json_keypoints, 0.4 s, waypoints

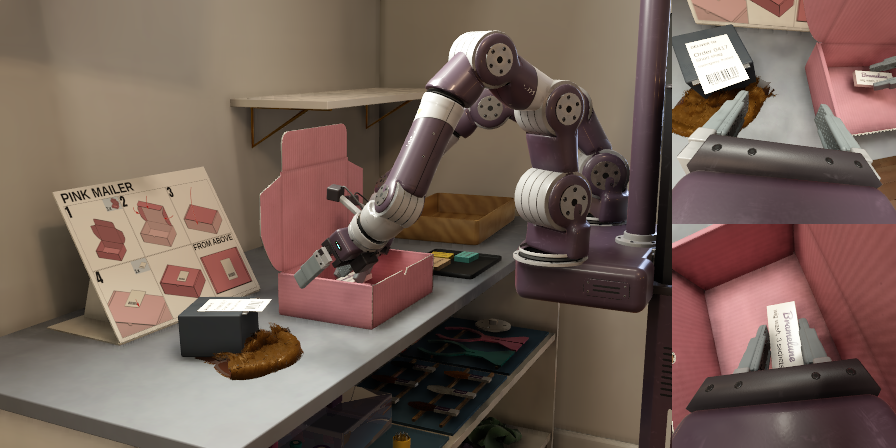R 496 137 852, 12 67 -73, 98 -18 -1, 41. L 404 404 929, 74 -19 -64, -25 -97 0, 94. Base. Camera -325 1664 1303, 48 -86 -19, -87 -49 0
{"right": {"points": [481.5, 56.3, 940.1, 465.9, 142.6, 852.8, 525.6, 131.4, 852.1]}, "left": {"points": [315.6, 427.6, 1006.7, 390.1, 349.2, 929.6, 418.6, 459.6, 929.1]}, "base": [0.0, 0.0, 0.000]}

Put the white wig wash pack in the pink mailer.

{"right": {"points": [482.0, 67.0, 908.8, 462.2, 155.3, 822.4, 531.6, 142.0, 821.8]}, "left": {"points": [315.7, 427.6, 1006.6, 390.2, 349.1, 929.5, 418.8, 459.5, 929.0]}, "base": [0.4, -0.7, 0.000]}
